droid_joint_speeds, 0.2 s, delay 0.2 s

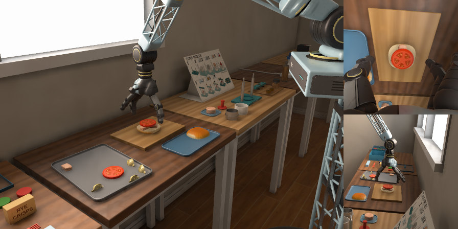R joints -13 60 -28 93 42 38 -12, 770 -80 105, 0 0 -100, 91 -42 0, 138, tips 0 -83 176, 30 124 157, 0 79 178, -30 124 157. Torso joints 733. Base. Camera 379 1153 606, 20 -91 -36, -98 -21 0

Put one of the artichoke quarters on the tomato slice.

[-0.25, 0.01, 0.02, -0.04, -0.04, 0.01, 0.25, 0.26, 0.000, 0.016, -0.004, 0.000, 0.000, 0.000, 0.000, -0.034, 0.000, 0.000, 0.000, 0.000, 0.000, 0.000, 0.000, 0.00]
